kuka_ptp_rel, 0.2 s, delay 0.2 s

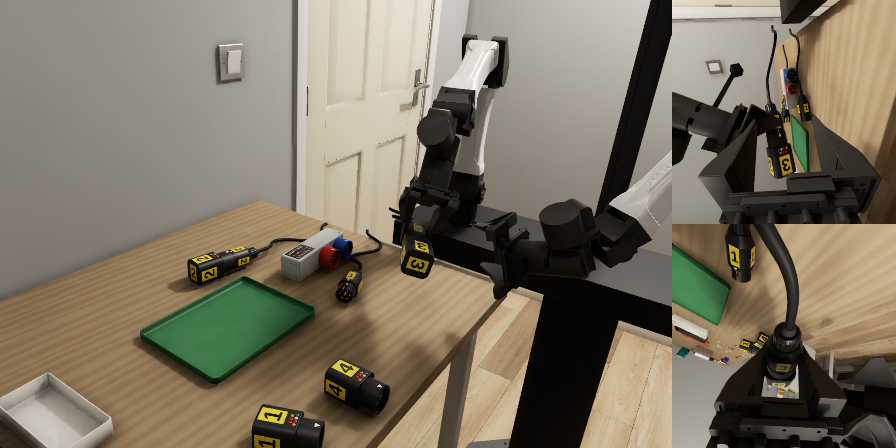R joints 10 -7 121 31 89 -25, 401 -258 951, 56 11 -82, -51 83 -23, 40. L joints 39 34 104 -21 39 69, 346 -141 955, -7 -96 -28, 1 29 -96, 75. Camera 1229 149 1385, -74 -53 -41, -59 80 4

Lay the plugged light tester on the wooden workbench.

R: PTP_REL {A1 -0.31, A2 9.04, A3 -3.33, A4 -4.01, A5 -1.54, A6 3.23}
R: GRIP(30.2)
L: GRIP(74.4)
